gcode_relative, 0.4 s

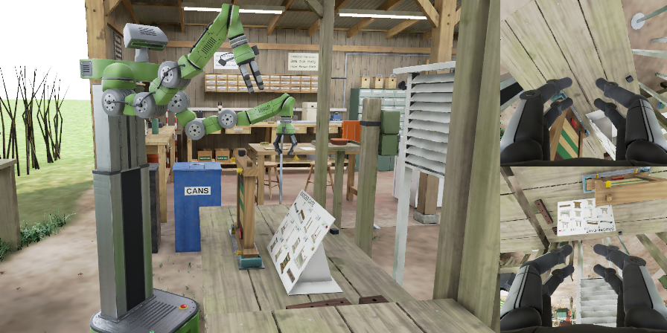R 698 -176 1389, 31 20 -93, -50 87 2, 31, tips 18 -24 147, 18 23 147, -18 24 146, -18 -24 147. L 570 449 1075, 0 0 -100, 99 15 0, 34, tips 19 25 146, 18 -25 147, -18 -25 147, -18 25 147. Base. Camera 1317 -1466 1364, -44 88 -18, 90 44 1

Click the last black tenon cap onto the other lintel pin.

T1 G91 G1 X1.1 Y0.1 Z-0.2 A0.0 B0.0 C0.0 S30.8
T2 G91 G1 X0.6 Y0.1 Z-0.6 A0.0 B0.0 C0.0 S34.2
M100 (base) 85.4 6.1 -2.9
